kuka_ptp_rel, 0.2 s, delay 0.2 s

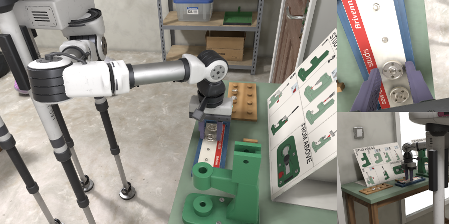R joints 75 103 -93 113 -79 82 -56, 674 -142 38, 0 1 -100, -100 -5 0, 36. Torso joints 560. Camera 776 -756 596, -27 75 -60, 95 29 -8

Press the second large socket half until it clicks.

PTP_REL {A1 0.03, A2 0.01, A3 0.04, A4 0.05, A5 0.00, A6 0.01, A7 0.03}
GRIP(0.0)
